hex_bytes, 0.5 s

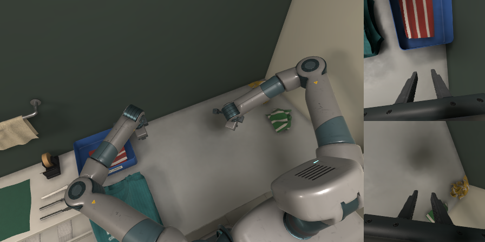R 269 965 730, 30 85 44, 39 -53 75, 39. L -241 927 635, -8 95 30, -40 -30 86, 40. Base. Camera 1119, -3 79 61, 100 4 0

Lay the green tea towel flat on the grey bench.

43392CADA72E613B21B2F800800800800800800AFD800800800
